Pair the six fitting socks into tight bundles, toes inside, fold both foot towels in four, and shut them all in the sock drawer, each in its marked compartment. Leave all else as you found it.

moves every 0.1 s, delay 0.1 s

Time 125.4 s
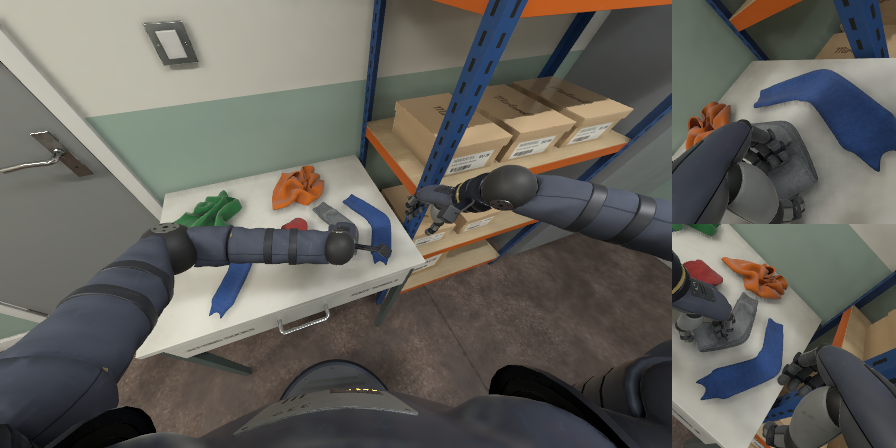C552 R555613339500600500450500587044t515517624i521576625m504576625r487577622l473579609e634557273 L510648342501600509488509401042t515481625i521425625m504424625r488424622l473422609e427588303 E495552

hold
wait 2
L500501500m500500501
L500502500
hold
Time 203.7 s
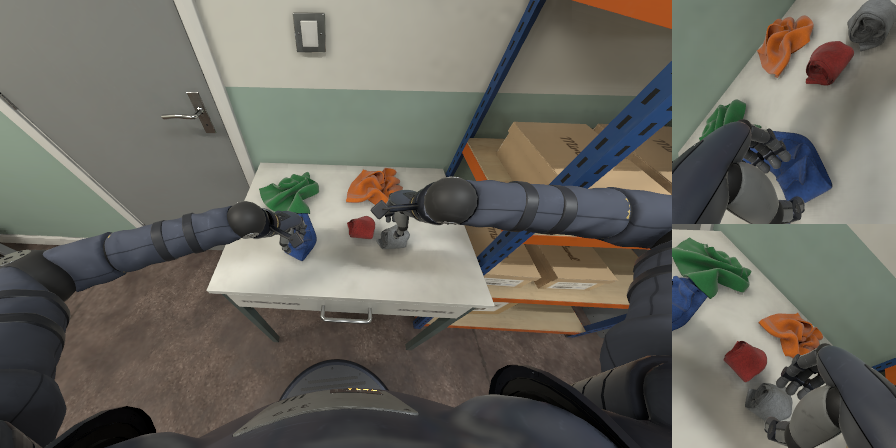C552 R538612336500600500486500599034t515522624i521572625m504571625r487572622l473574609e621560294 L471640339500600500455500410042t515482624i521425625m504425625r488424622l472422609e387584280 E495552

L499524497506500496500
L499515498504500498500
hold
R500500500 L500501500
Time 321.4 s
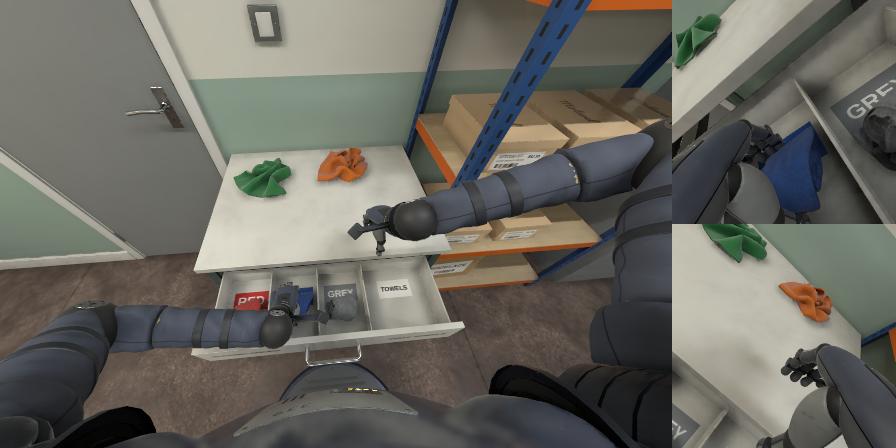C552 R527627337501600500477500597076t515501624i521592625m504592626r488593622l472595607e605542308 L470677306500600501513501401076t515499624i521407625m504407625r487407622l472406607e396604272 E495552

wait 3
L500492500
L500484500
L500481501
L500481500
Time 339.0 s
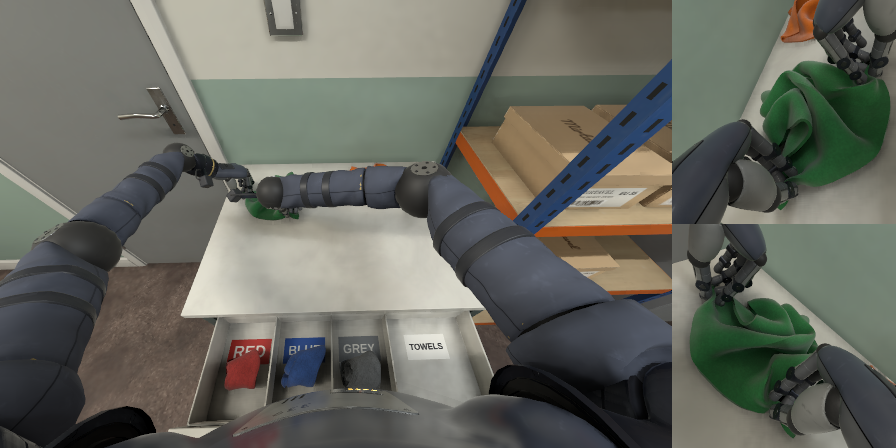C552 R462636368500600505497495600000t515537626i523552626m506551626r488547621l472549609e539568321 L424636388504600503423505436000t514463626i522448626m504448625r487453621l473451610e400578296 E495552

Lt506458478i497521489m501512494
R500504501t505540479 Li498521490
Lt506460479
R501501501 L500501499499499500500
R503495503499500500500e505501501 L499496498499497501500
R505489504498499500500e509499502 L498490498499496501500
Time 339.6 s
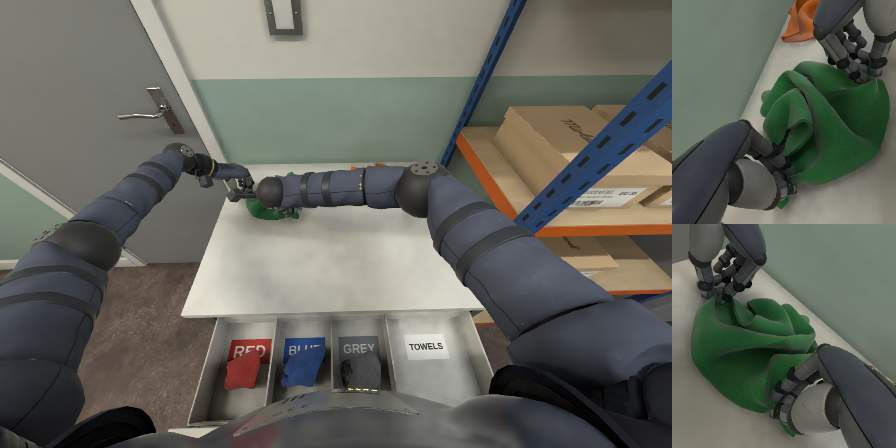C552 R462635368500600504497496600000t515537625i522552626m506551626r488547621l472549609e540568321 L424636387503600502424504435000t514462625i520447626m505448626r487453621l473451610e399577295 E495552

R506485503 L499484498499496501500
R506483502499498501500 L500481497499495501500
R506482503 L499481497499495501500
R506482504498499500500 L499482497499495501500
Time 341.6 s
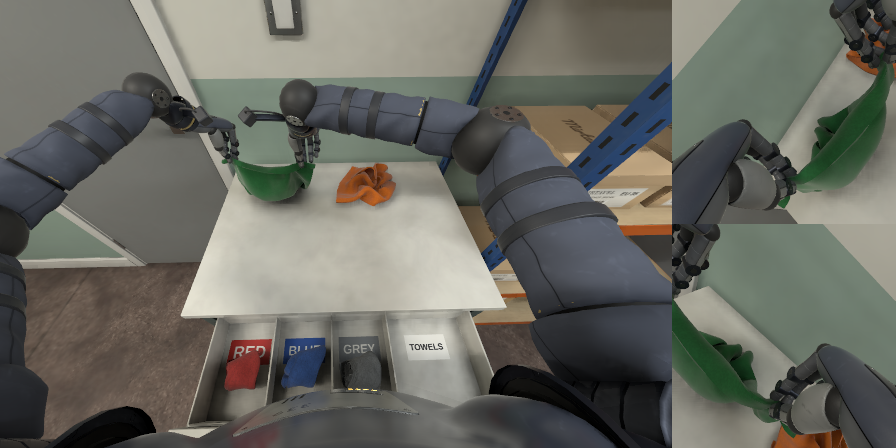C552 R478593380500600500483500599000t515538625i522552626m506551626r488547621l472549609e558546324 L429593382499600500459499409000t513462625i520448626m505448626r487453621l473451610e387556289 E495552

R506479504500498500500 L503478499500494500500
R506479504 L503479499500495500500
R506479504500499500500 L503479500500495500500
R506479504500499500500 L503479500500495500500e502486501
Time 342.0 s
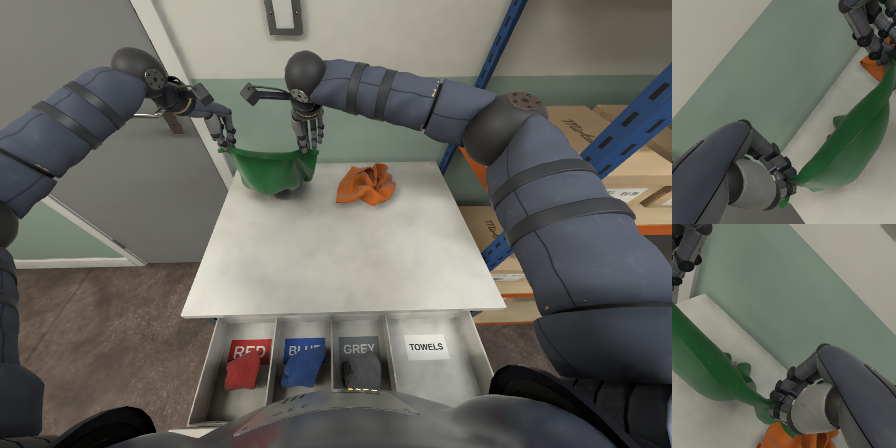C552 R481584382500600500481500598000t515538625i522552626m506551626r488547621l472549609e559541323 L430584382500600500467500405000t513461625i520448626m505448626r487453621l473451610e388552290 E495552

R505481503500498500500 L503480500500496500500
R505481503 L502481500500496500500
R505481502500499500500 L502481500500495500500
R504482502 L502482500500496500500
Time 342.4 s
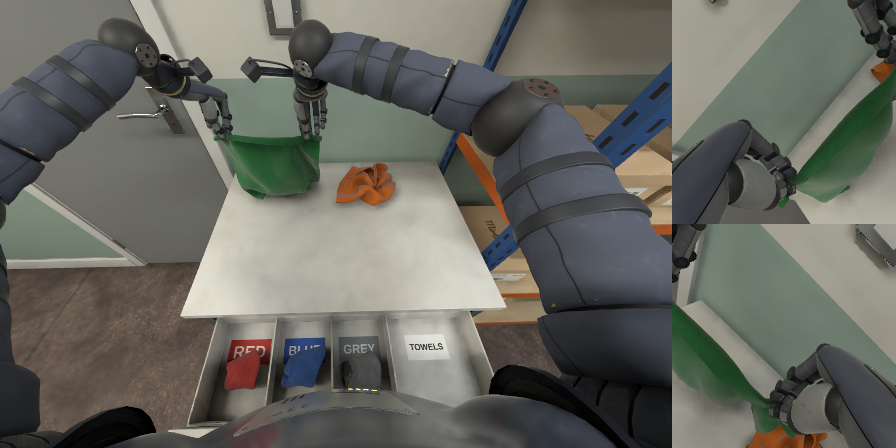C552 R483575383499600500479500598000t515538625i522553626m506551626r488547621l472549609e560537322 L431575382500600500474500403000t512461625i520448626m505448626r487453621l473451610e389547291 E495552

R504483502500499500500 L501483500500496500500
R504484502 L501484500500496500500
R504484502500499500500 L501484500500496500500
R502487501 L501488500
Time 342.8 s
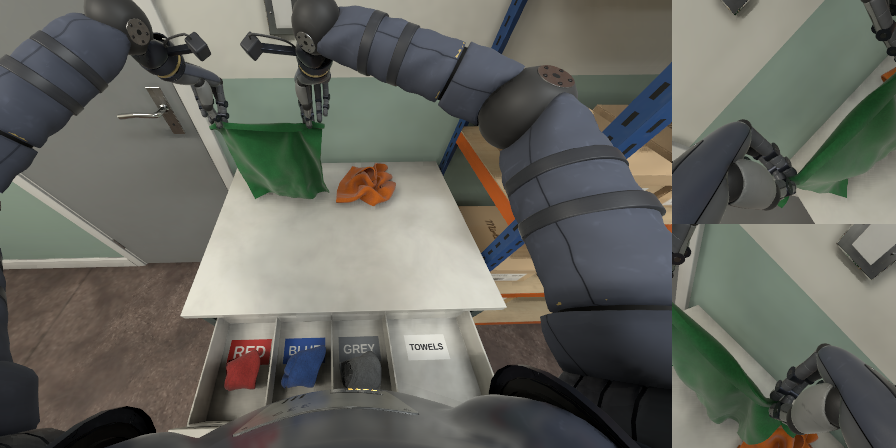C552 R485568384500600500477500597000t515538625i522553626m506551626r488547621l472549609e561534322 L432568382500600500480500402000t512461625i520448626m505448626r487453621l473451610e391544292 E495552

R501494500 L500494500500499501500
hold
L500500500
L500500500
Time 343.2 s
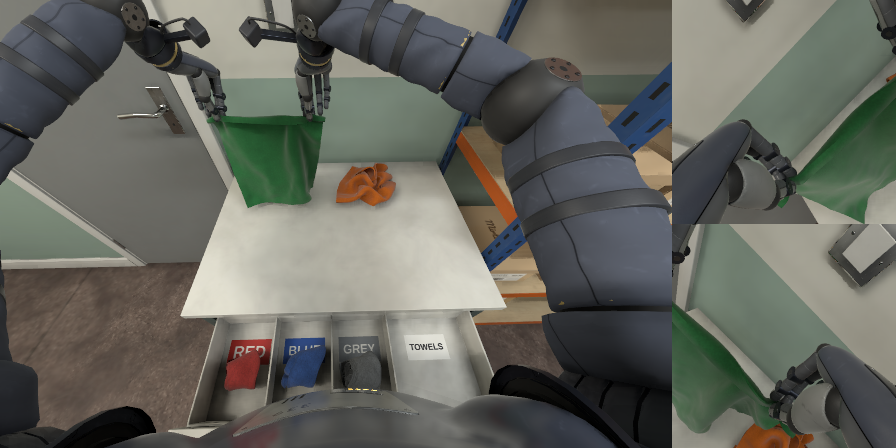C552 R485565384499600500477500597000t516538625i522553626m506551626r488547621l472549609e560533322 L432565383499600500482500402000t512461625i520448626m505448626r487453621l473451610e391543292 E495552

hold
hold
hold
hold
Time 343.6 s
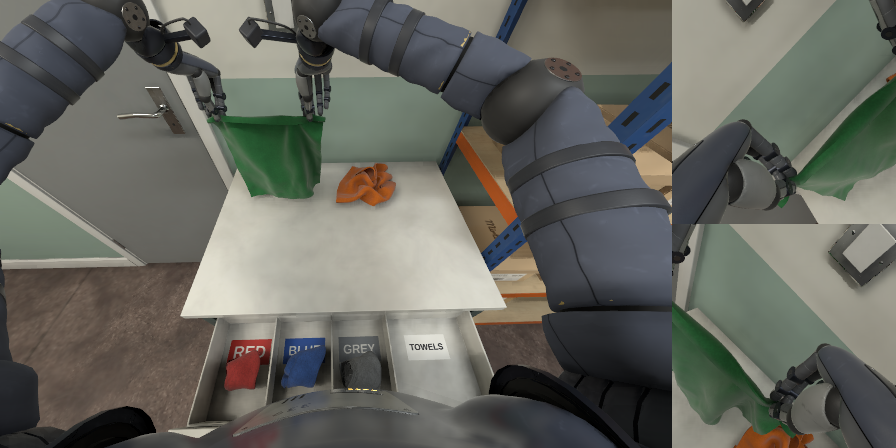C552 R485566384499600500477500597000t516538625i522553626m506551626r488547621l472549609e560533322 L432565383499600500482500402000t512461625i520448626m505448626r487453621l473451610e391543292 E495552

R501493501 L499493501
R501486503 L499486503
R500482503 L499482503500500499500
R500481503500499499500 L499481503
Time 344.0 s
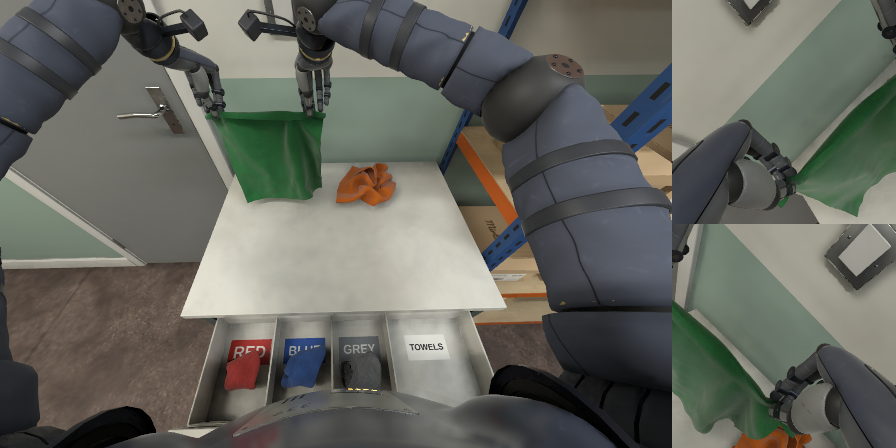C552 R485562385500600500477500597000t516538625i522553626m506551626r488547621l472549609e559531321 L432562383500600500482499402000t512461625i520448626m505448626r487453621l473451610e393541293 E495552

R500482503 L499482503
R501484503 L499485503
R501491501 L499491502
R501497500 L500496501
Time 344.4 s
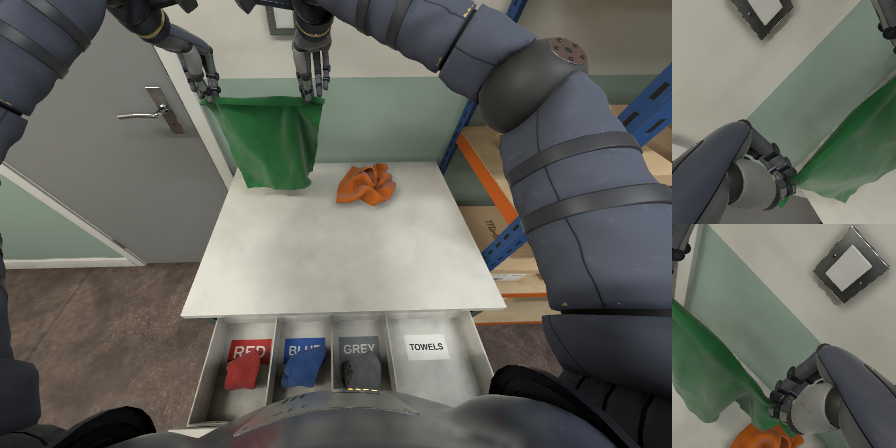C552 R485555387500600500476500597000t516538625i522553626m506551626r488547621l472549609e556528320 L431555385501600500482500402000t512461625i520448626m505448626r487453621l473451610e395538295 E495552

hold
hold
hold
hold
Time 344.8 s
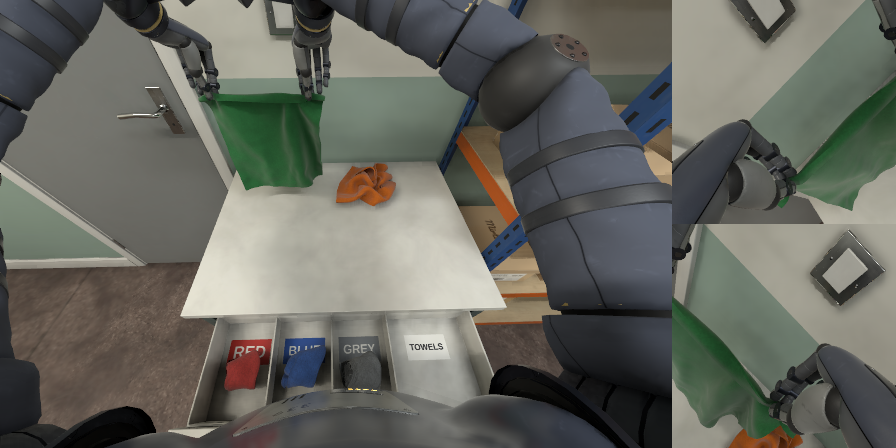C552 R485554386500600500476500597000t516538625i522553626m506551626r488547621l472549609e556528320 L431554385500600500482500402000t512461625i520448626m505448626r487453621l473451610e395537295 E495552

hold
hold
hold
hold
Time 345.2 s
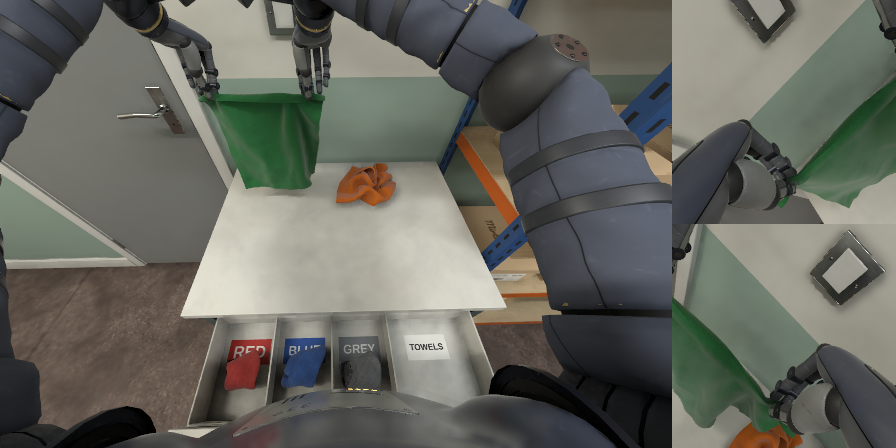C552 R485554386500600500476500597000t516538625i522553626m506551626r488547621l472549609e556528320 L431554385500600500482500402000t512461625i520448626m505448626r487453621l473451610e395537295 E495552

hold
R500501500 L500501499
R500505500 L500505499
R500510499 L499510499
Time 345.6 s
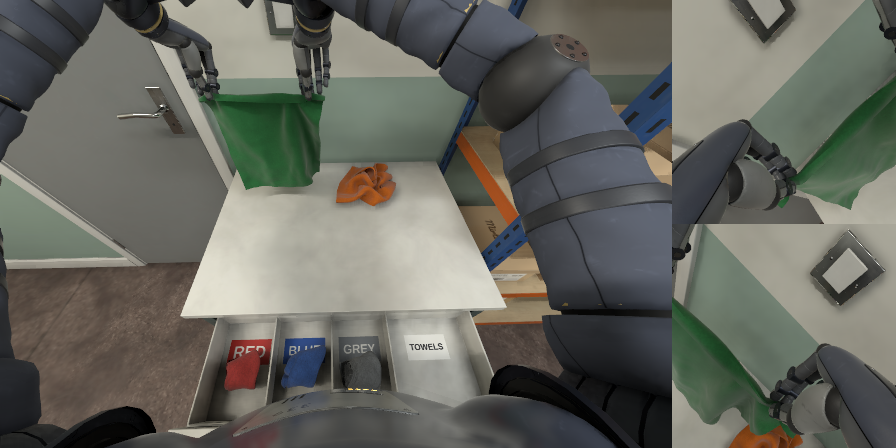C552 R485555387500600500476500597000t516538625i522553626m506551626r488547621l472549609e556528320 L431555385500600500482500402000t512461625i520448626m505448626r487453621l473451610e395538295 E495552

R501512498 L499512498
R501512497 L500512497501500500500e492503494
R500511497 L500512497e493503495
R500511496 L500511496
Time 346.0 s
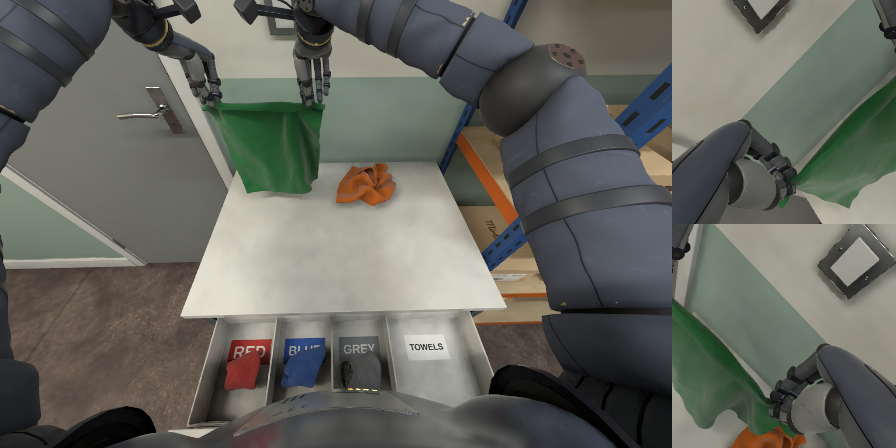C552 R485560386500600500476500597000t516538625i522553626m506551626r488547621l472549609e558531321 L431560384500600500482500402000t512461625i520448626m505448626r487453621l473451610e392540293 E495552

R500511495 L500511495
R500511495500500501500 L499511495
R500510493 L499510493
R501509491 L500509491
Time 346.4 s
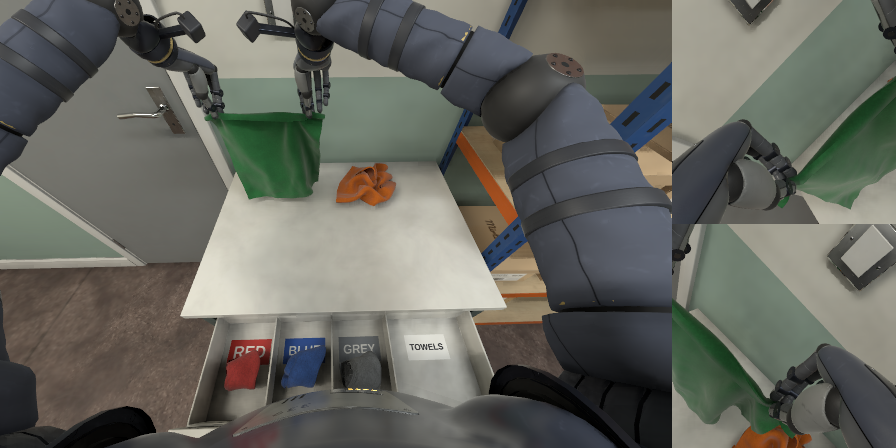C552 R485565384499600500476500597000t516538625i522553626m506551626r488547621l472549609e561533321 L431565382500600500482500402000t512461625i520448626m505448626r487453621l473451610e390543291 E495552

R501509489 L500509489
R501509488 L500509488
R501509486 L500509486
R501509485e507506501 L501509485
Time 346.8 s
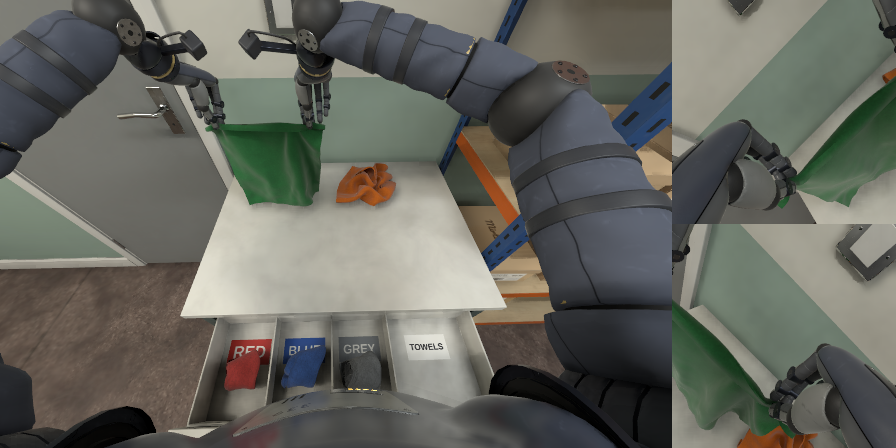C552 R485569379499600500476500597000t516538625i522553626m506551626r488547621l472549609e565535322 L431569377500600501482501402000t512461625i520448626m505448626r487453621l473451610e386545287 E495552

R501509485e507507501 L500509485
R501508485 L500509485
R501509484 L500509484
R501510485 L501509485
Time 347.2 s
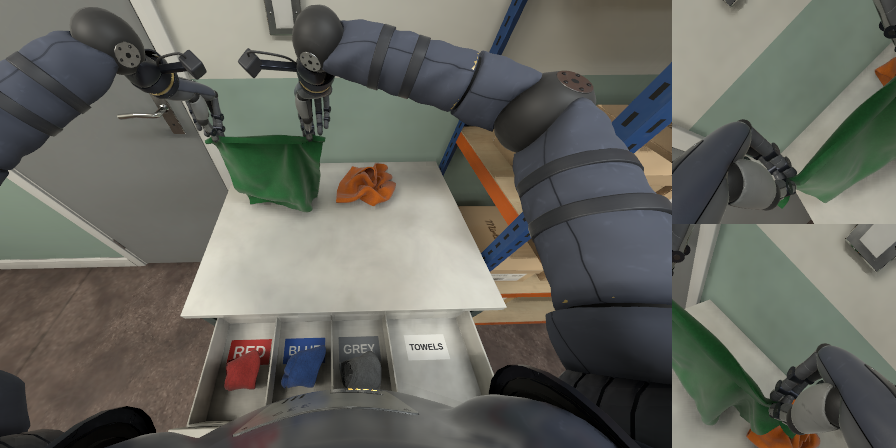C552 R485573372499600500476500597000t516538625i522553626m506551626r488547621l472549609e568537322 L431574371500600501482501402000t512461625i520448626m505448626r487453621l473451610e381548283 E495552

R500510486 L501510485
R500510486 L500510486
R501510485 L500510486
R501510485 L500510486
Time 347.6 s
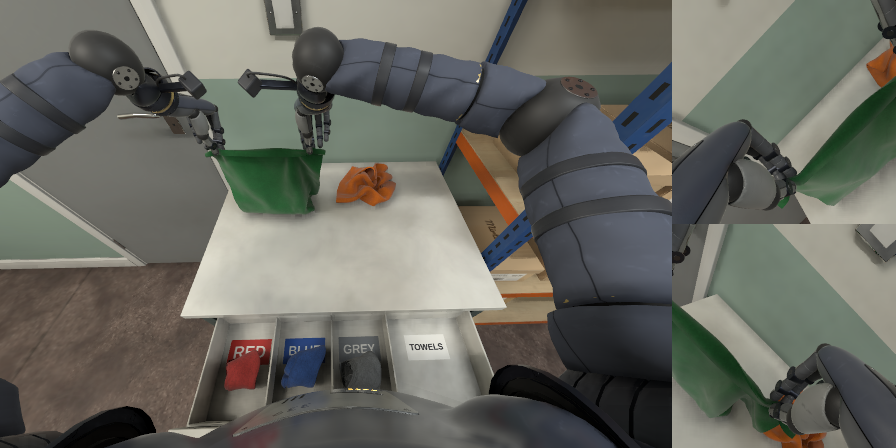C552 R485578366499600500476500597000t516538625i522553626m506551626r488547621l472549609e570539322 L432578364500600501482501402000t512461625i520448626m505448626r487453621l473451610e378550278 E495552

R501511486 L500510485
R501511485 L500510485
R501511485 L500511485
R501510485 L500511485
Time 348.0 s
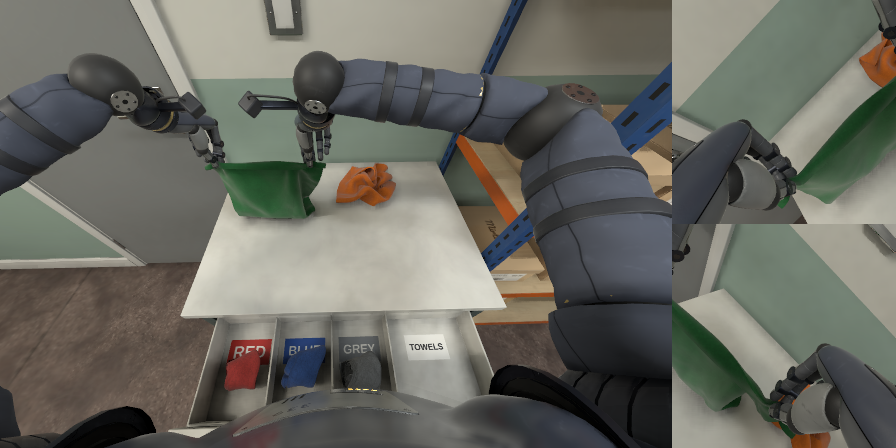C552 R485583359499600500476500597000t516538625i522553626m506551626r488547621l472549609e572540322 L432583358500600501482501402000t512461625i520448626m505448626r487453621l473451610e375552273 E495552

R500510485 L500510485
R500510486 L501510485e494500490
R501510486 L501510486
R501510485 L500510486
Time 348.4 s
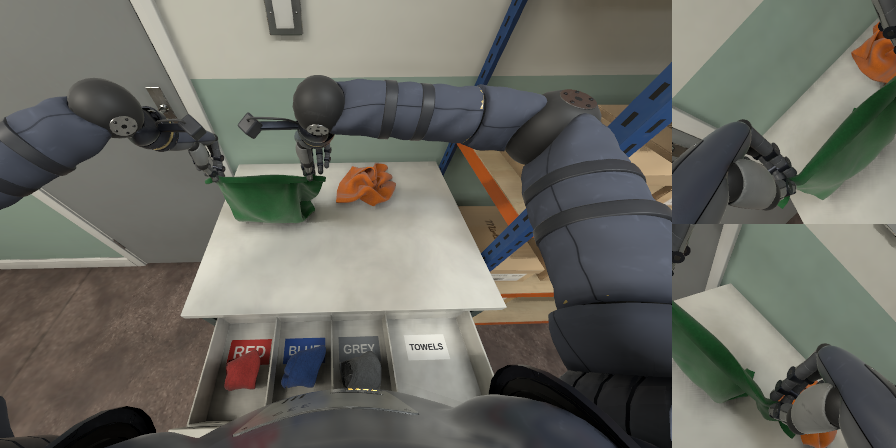C552 R485587353499600500476500597000t516538625i522553626m506551626r488547621l472549609e573542322 L432587351500600501482501402000t512461625i520448626m505448626r487453621l473451610e372553269 E495552

R501510485 L500511485
R501510485 L500510485
R500510486 L500509486
R500509486 L501509486
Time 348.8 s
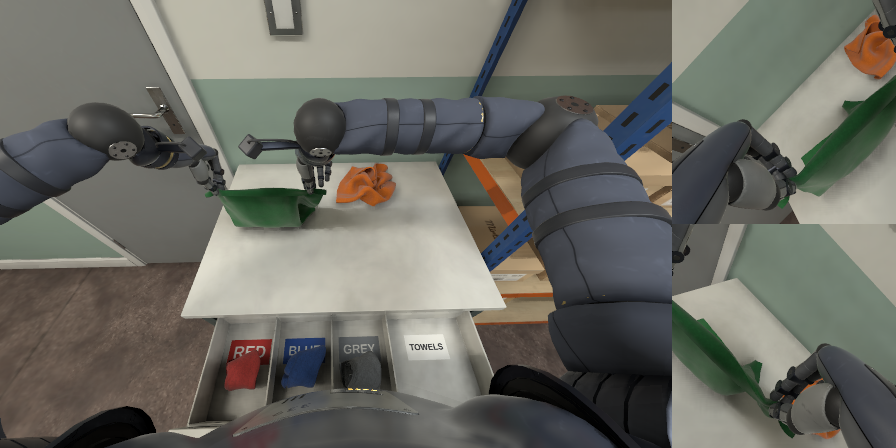C552 R486592347499600500476500597000t516538625i522553626m506551626r488547621l472549609e574544322 L432592345500600501482501402000t512461625i520448626m505448626r487453621l473451610e370554264 E495552

R501509485 L500509486
R501509486 L500509486
R501509487 L500509486
R500509486 L500509486
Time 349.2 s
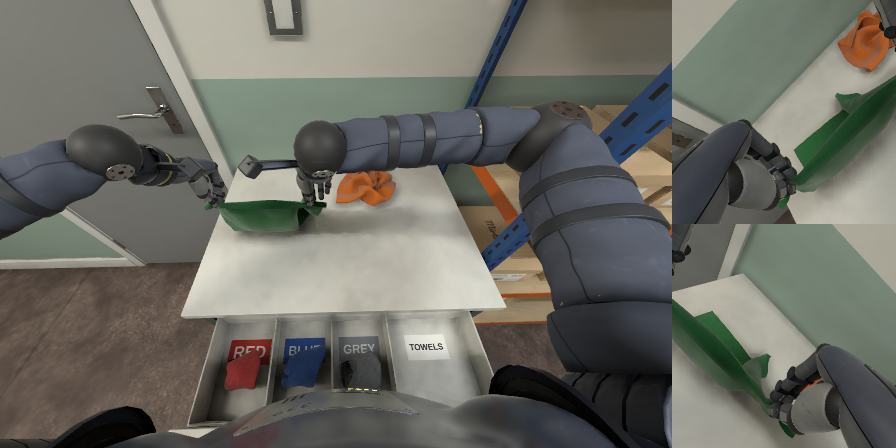C552 R486596341499600500476500597000t516538625i522553626m506551626r488547621l472549609e574546322 L433596339500600501482501402000t512461625i520448626m505448626r487453621l473451610e368555260 E495552

R500509486 L500509487
R501508487 L501509487
R501508487 L501508487
R501508488 L500508488
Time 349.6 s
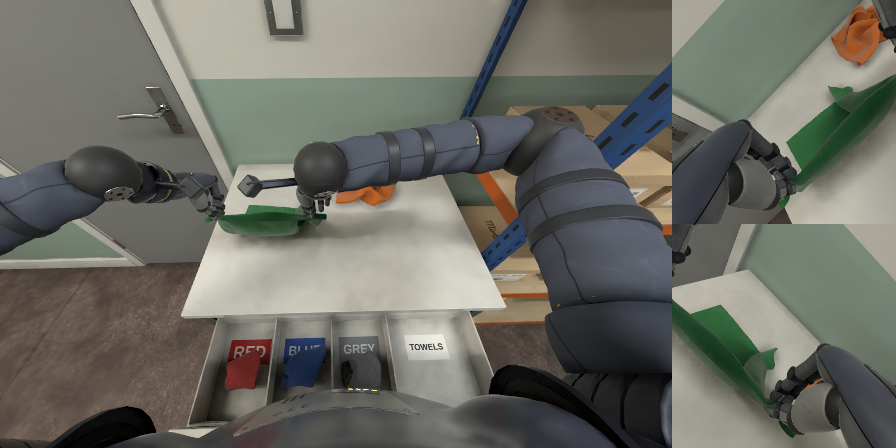C552 R486600335499600500476500597000t516538625i522553626m506551626r488547621l472549609e573548322 L433600333500600501482501402000t512461625i520448626m505448626r487453621l473451610e367556255 E495552

R500508488 L500508488
R500507488 L500507488
R501507488 L500506488
R501507489 L500507489
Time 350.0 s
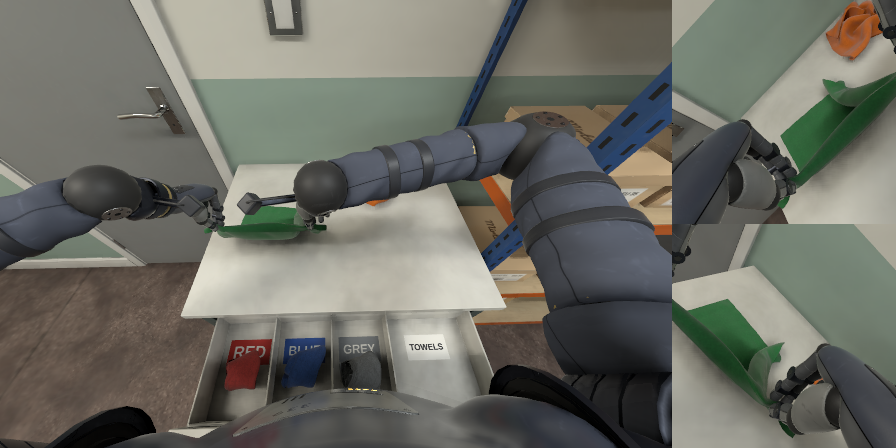C552 R486603329499600500476500597000t516538625i522553626m506551626r488547621l472549609e572549323 L433604327500600501482501402000t512461625i520448626m505448626r487453621l473451610e366557251 E495552

R501507489 L501507490
R501506490 L500506490
R500506490 L500506490
R500505490 L500505490
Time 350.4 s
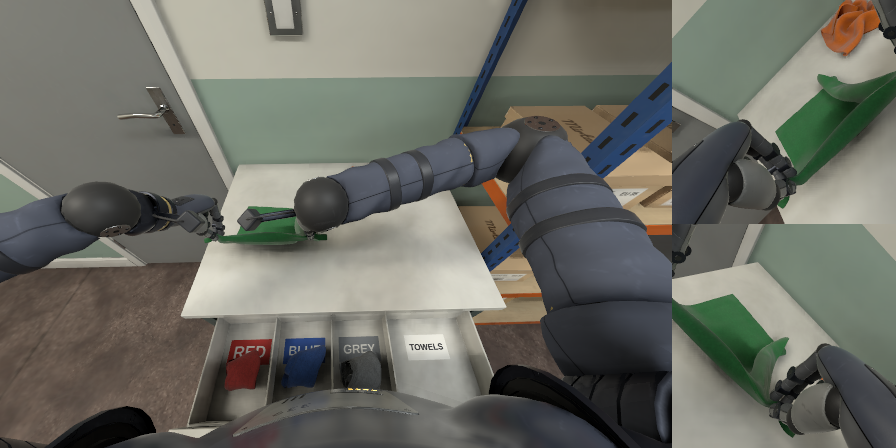C552 R486606325499600500476500597000t516538625i522553626m506551626r488547621l472549609e570551323 L433606323500600501482501402000t512461625i520448626m505448626r487453621l473451610e365557248 E495552

R500503494 L500503494
hold
hold
L500500500
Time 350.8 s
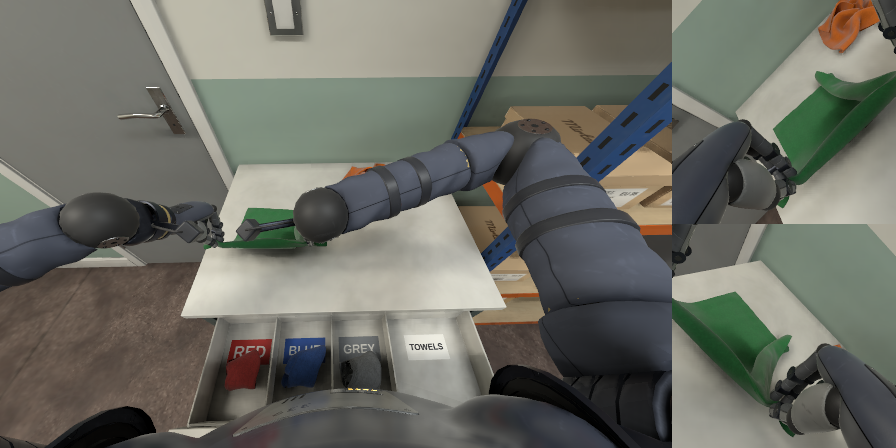C552 R486607323500600500476500597000t516538625i522553626m506551626r488547621l472549609e570551323 L433607321500600501482501402000t512461625i520448626m505448626r487453621l473451610e365557247 E495552

hold
hold
hold
hold
R501503497499500499500 L500503497499499501500
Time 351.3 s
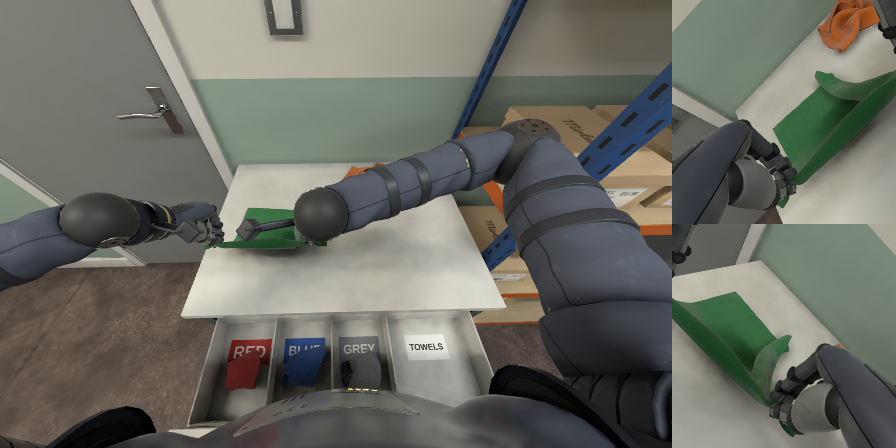C552 R486607323500600500476500597000t516538625i522553626m506551626r488547621l472549609e570551323 L433607321500600500482501402000t512461625i520448626m505448626r487453621l473451610e365557247 E495552

R501507493498500499500 L501506493498499501500
R501509491498500499500 L501508491497500501500
R502509490498500499500 L501509490497500501500
R502510490497500499500 L501510490497500500500
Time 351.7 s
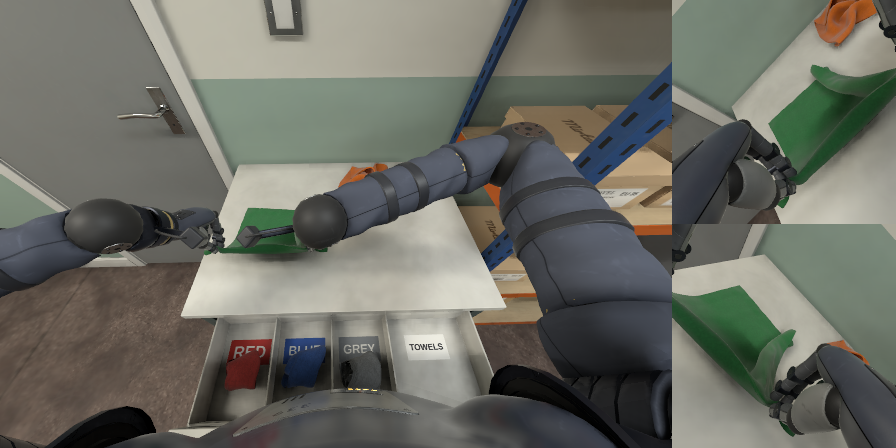C552 R487611319501600497476503597000t516538625i522553626m506551626r488547621l472549609e569553323 L434611318499600497483497402000t512461625i520448626m505448626r487453621l473451610e365558247 E495552

R502511490497500499500 L501510490497500500500
R502511489497500499500 L501511489497500501500
R502511489497500499500 L502511489497500501500
R502512489496500499500 L502511489496500501500
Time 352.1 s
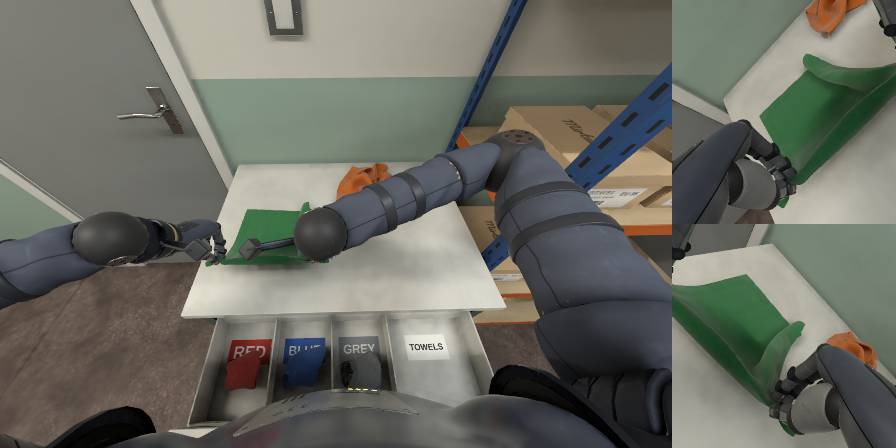C552 R488615314502600492477508597000t516538625i522553626m506551626r488547621l472549609e568556323 L434616313498600492483492402000t512461625i520448626m505448626r487453621l473451610e364559246 E495552

R502512489496500499500 L502512489496500501500
R503513489496500499500 L502513489496500501500
R503513489497500499500 L502513490497500501500
R503513490497500499500 L502513490497500501500
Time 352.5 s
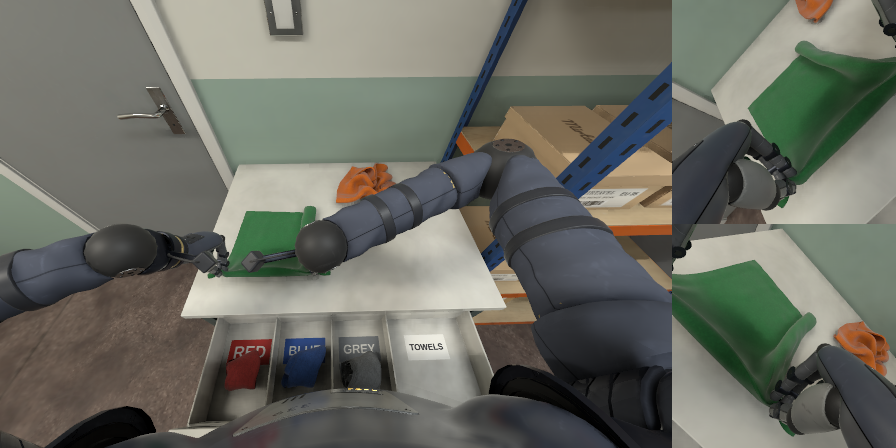C552 R489621309504599487477513596000t516538625i522553626m506551626r488547621l472549609e567560323 L435621308497599487483486402000t512461625i520448626m505448626r487453621l473451610e365560246 E495552

R503512491497500499500 L502512490497500500500
R503512491497500500500 L503512491497500500500e500500502
R503512491497500500500 L503512491497500501500
R503512492497500499500 L503511492497500501500
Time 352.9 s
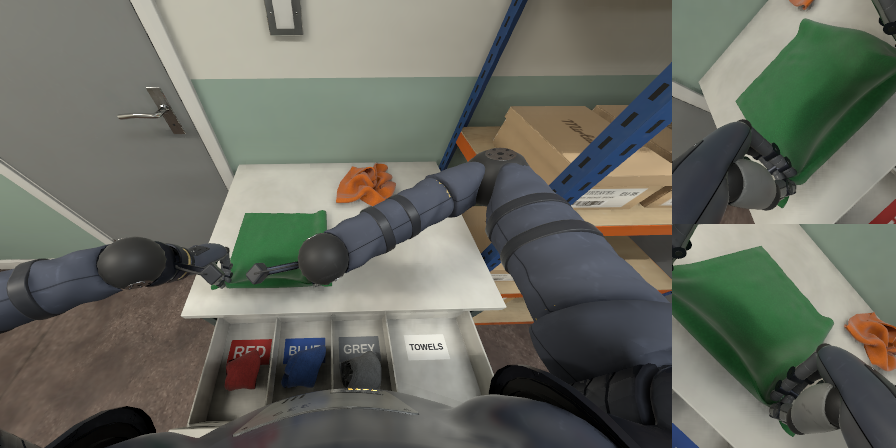C552 R490627305504598483477518596000t516538625i522553626m506551626r488547621l472549609e567564323 L436626304496598482483482403000t512461625i520448626m505448626r487453621l473451610e365561247 E495552

R503511493497500499500 L502511492497500500500
R503510493497500499500 L501510493497500500500
R502509494 L502509494497500501500
R501505496499500500500 L501505497
